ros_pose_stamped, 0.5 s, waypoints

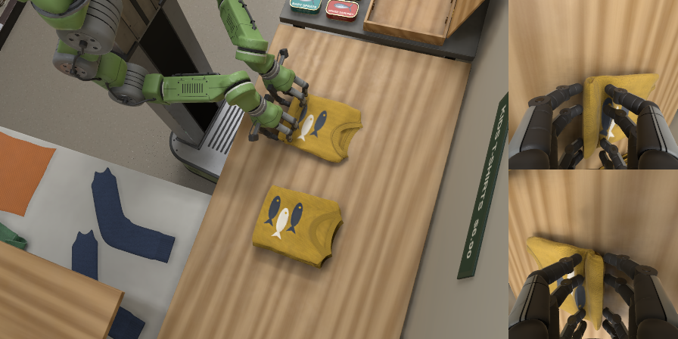R 422 -101 839, 40 5 -91, -91 -13 -40, 31, tips 18 -24 147, 18 23 147, -18 24 147, -18 -24 147. L 406 14 838, 41 5 -91, 90 13 41, 32, tips 18 24 147, 18 -24 147, -18 -24 146, -18 24 146. Base. Camera 753 -487 2052, -28 19 -94, 87 46 -17
right_pose: {position: {x: 0.4220, y: -0.1006, z: 0.8387}, orientation: {x: -0.739, y: 0.642, z: -0.138, w: 0.153}}
right_gripper: {position: 0.0309}
right_thumb: {thumb_x: 0.0184, thumb_y: -0.0237, thumb_z: 0.1467}
right_index: {index_x: 0.0184, index_y: 0.0232, index_z: 0.1468}
right_middle: {middle_x: -0.0184, middle_y: 0.0238, middle_z: 0.1467}
right_ring: {ring_x: -0.0184, ring_y: -0.0235, ring_z: 0.1466}
left_pose: {position: {x: 0.4060, y: 0.0145, z: 0.8385}, orientation: {x: 0.641, y: 0.738, z: 0.158, w: 0.140}}
left_gripper: {position: 0.0318}
left_thumb: {thumb_x: 0.0180, thumb_y: 0.0239, thumb_z: 0.1467}
left_index: {index_x: 0.0184, index_y: -0.0238, index_z: 0.1467}
left_middle: {middle_x: -0.0184, middle_y: -0.0238, middle_z: 0.1465}
left_ring: {ring_x: -0.0184, ring_y: 0.0241, ring_z: 0.1464}
base: {forward: 0.0000, left: 0.0000, turn_left: 0.000}

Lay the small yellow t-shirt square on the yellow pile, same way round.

right_pose: {position: {x: 0.4151, y: -0.1007, z: 0.8728}, orientation: {x: -0.734, y: 0.651, z: -0.131, w: 0.141}}
right_gripper: {position: 0.0391}
right_thumb: {thumb_x: 0.0184, thumb_y: -0.0267, thumb_z: 0.1467}
right_index: {index_x: 0.0184, index_y: 0.0278, index_z: 0.1468}
right_middle: {middle_x: -0.0184, middle_y: 0.0268, middle_z: 0.1467}
right_ring: {ring_x: -0.0184, ring_y: -0.0271, ring_z: 0.1467}
left_pose: {position: {x: 0.4012, y: 0.0136, z: 0.8727}, orientation: {x: 0.649, y: 0.736, z: 0.145, w: 0.131}}
left_gripper: {position: 0.0385}
left_thumb: {thumb_x: 0.0180, thumb_y: 0.0269, thumb_z: 0.1467}
left_index: {index_x: 0.0184, index_y: -0.0271, index_z: 0.1468}
left_middle: {middle_x: -0.0184, middle_y: -0.0268, middle_z: 0.1464}
left_ring: {ring_x: -0.0184, ring_y: 0.0274, ring_z: 0.1465}
base: {forward: 0.0000, left: -0.0001, turn_left: 0.000}
